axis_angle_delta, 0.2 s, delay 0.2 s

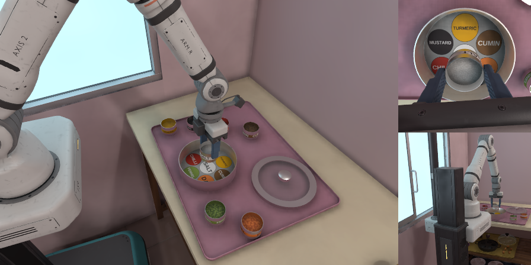R 537 0 99, -1 0 -100, 17 -98 0, 55. Base. Camera 340 -521 680, 22 70 -68, 95 -32 -2

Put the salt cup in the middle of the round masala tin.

position: -0.1 0.0 -1.1; rotation: -0.21 0.80 0.57 0.1; gripper: 5.0
base: 0.0 0.0 0.0
